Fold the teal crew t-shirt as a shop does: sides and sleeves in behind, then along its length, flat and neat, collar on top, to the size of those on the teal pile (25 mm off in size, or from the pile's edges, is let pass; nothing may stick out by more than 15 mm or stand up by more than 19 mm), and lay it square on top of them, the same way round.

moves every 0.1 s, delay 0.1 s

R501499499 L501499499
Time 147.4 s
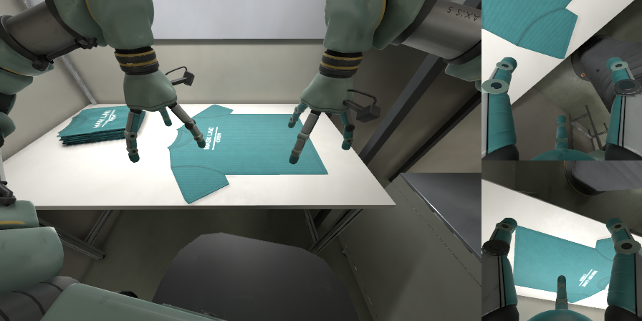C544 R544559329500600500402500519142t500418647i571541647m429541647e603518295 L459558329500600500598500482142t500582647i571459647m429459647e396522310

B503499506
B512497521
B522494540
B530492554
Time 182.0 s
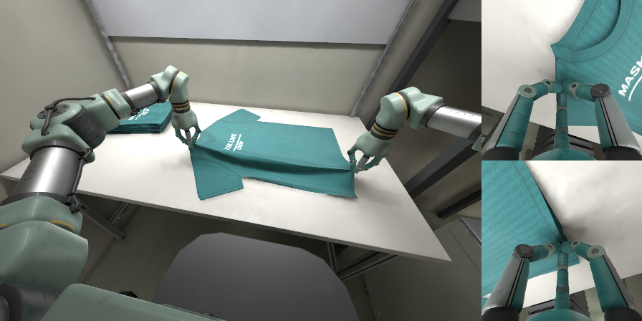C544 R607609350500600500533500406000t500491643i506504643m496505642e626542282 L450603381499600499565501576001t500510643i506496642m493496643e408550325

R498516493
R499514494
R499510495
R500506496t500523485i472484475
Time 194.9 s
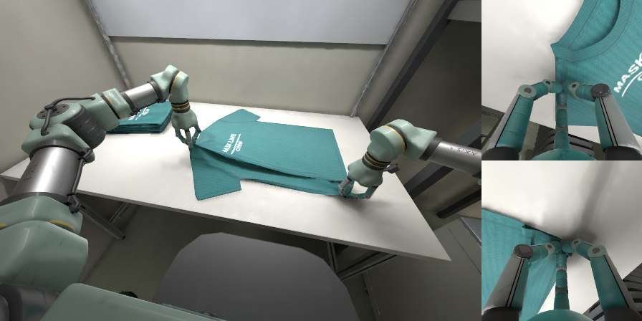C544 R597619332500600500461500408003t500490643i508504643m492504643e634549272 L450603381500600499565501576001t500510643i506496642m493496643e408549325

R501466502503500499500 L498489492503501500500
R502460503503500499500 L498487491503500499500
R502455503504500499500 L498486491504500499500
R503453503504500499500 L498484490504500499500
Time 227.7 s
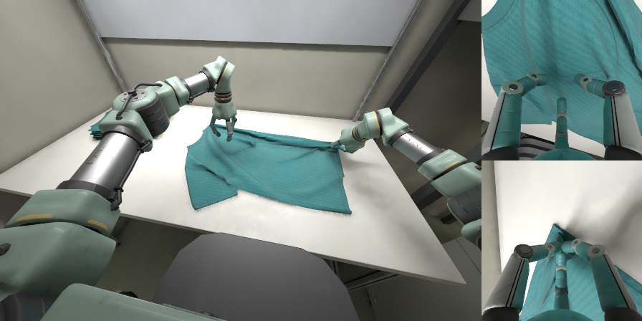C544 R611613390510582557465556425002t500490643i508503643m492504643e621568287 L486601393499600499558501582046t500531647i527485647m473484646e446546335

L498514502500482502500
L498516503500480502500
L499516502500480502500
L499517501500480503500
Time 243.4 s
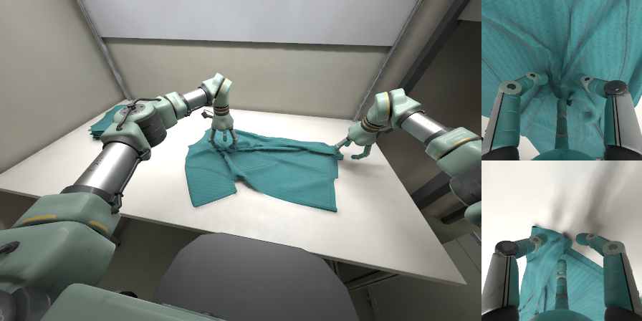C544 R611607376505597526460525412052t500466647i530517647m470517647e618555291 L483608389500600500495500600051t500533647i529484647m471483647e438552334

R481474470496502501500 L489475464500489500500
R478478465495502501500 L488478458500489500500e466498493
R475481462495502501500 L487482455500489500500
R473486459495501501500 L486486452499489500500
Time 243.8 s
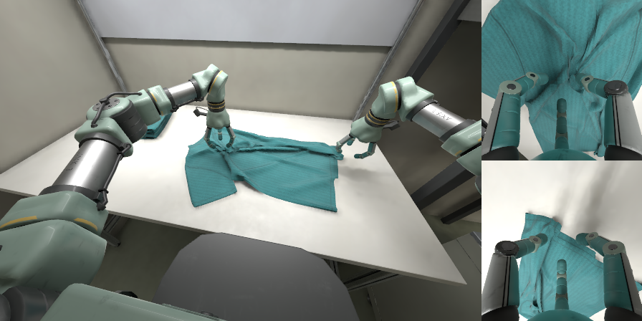C544 R605599366504598521458521412052t500466647i530517647m470517647e623551287 L480600377500600501482499598050t500533647i529484647m471483647e425550332

R472489457495501501500 L486489449499488500500
R471493455495501502500 L485492447499488500500
R470496454495502502500 L485495446499488500500
R470499454495502502500 L485499446499489500500
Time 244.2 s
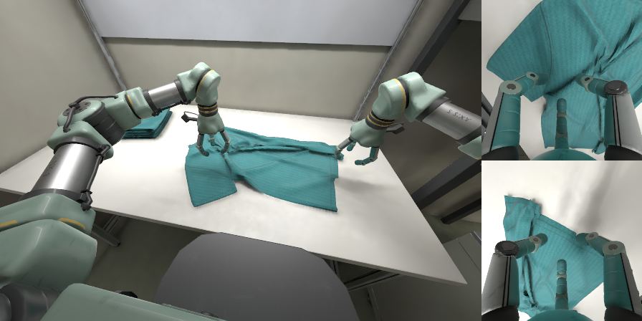C544 R595597352503599516457516411052t500466647i530517647m470517647e628549281 L475597360500600501469499595050t500533647i529484647m471483647e414551328

R471502455495502501500 L485502447499489500500
R472506457494502501500 L486505449499489500500
R473508459495501501500 L486508451499489500500
R475511462495501502500 L488510455499489500500
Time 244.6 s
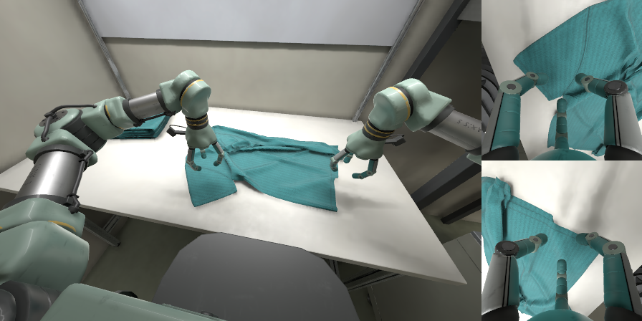C544 R587598339503599511455511412052t500466647i530517647m470517647e630550279 L471598345500600501459499591050t500533647i529484647m471483647e405554323

R478513465495501502500 L488513459499489500500
R481516469495502502500 L491515465500489500500
R484517475495502501500 L492517470500489500500
R488517481495501501500 L494517478500490500500
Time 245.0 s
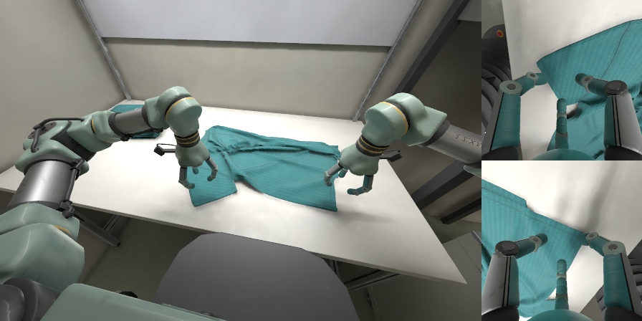C544 R579604327501600505453505412052t500466647i530517647m470517647e631554278 L467604331500600501446499584050t500533647i529484647m471483647e400560320

R491516487496501501500 L496516484499491500500
R495514491497501501500 L497513490499493500500
R497511495498501501500 L499511494499495500500
R499508497 L499508496500496500500
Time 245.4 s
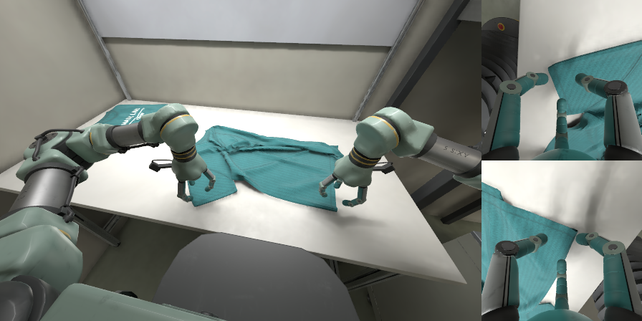C544 R577608323500600502452502412052t500466647i530517647m470517647e631557278 L466608327500600500439500579050t500533647i529484647m471483647e398564319

R499505498499500500500 L500505498
hold
hold
R500499499
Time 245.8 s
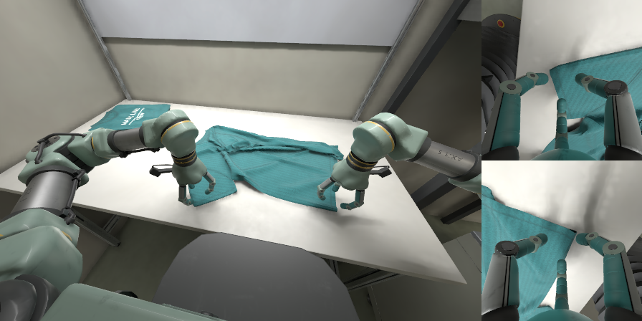C544 R577610323500600500452500412052t500466647i530517647m470517647e631558278 L466610327500600500437500577050t500533647i529484647m471483647e398565318

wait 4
R501499500
L500499500
hold
hold
hold
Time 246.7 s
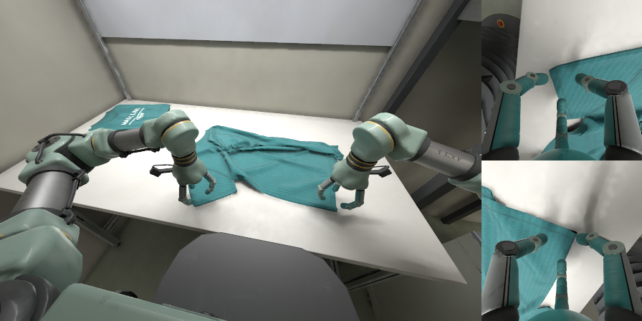C544 R577610323500600500452500412052t500466647i530517647m470517647e631558278 L466610327500600500437500577050t500533647i529484647m471483647e398565318

hold
R500500498t500501500 L500499498
R500501498 L500501498
R501504497 L499504498
R502507496 L498507498
R502510496 L497510498
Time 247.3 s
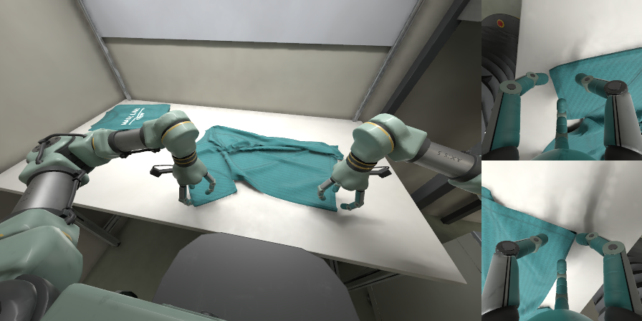C544 R577611323500600500452500412052t500467647i530517647m470517647e631559277 L466611327500600500437500578050t500533647i529484647m471483647e398566318

R501512496500500501500 L497512497
R501513498 L498513498
R501513498 L499513498
R501510499500500500500 L500510499
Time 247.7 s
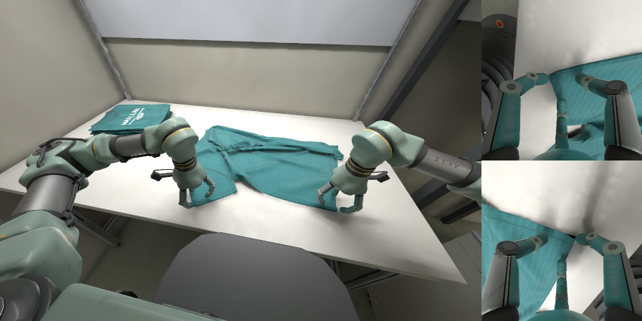C544 R578616322500600500452500412052t500467647i530517647m470517647e632562276 L465616326500600500437500578050t500533647i529484647m471483647e397569317

R500507499 L500507499
hold
hold
hold
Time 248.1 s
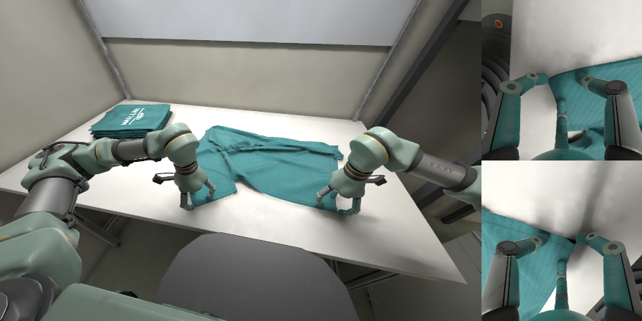C544 R578618322500600500452500412052t500467647i530517647m470517647e632563276 L465618326500600500437500577050t500533647i529484647m471483647e397570317

L500499499
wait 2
R500499499
R500501499 L500500499
R500502499 L500502499
R500503499
R500503499t500503499i496498499m503498499 L499503499t500497499i496502499m503502499
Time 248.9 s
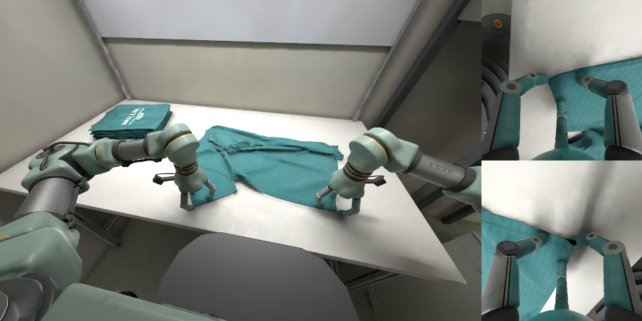C544 R578619322500600500452500412052t500467647i530517647m471517646e632563276 L465619326500600500437500578050t500533647i529484647m472483646e397570317

Rt500509497i489494496m510494497 Lt500493498i491505497m509505497
Rt500514496i482490493m517490494 Lt500489497i486508495m514508495
Rt500514496i483490493m517490494 Lt500490497i487507495m512507496
Rt500507498i491495497m510495497 Lt500495499i494503498m506504499
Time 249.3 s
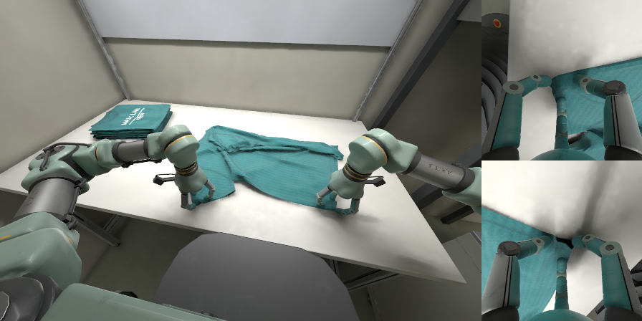C544 R578620322500600500452500412021t500480643i515508641m484509642e632564276 L465619326500600500437500578026t500523644i517490643m483490642e397571316

Rt500502501i499499501m502499501 Lt500499501i500500501m500500501
R500500498t500498502i504502503m497502503 L500500498t500501502i503498503m497499503
Rt500498503i505503504m495503504 L500501499t500502502i504498503m497498502
R500501499t500497502 Lm497498502
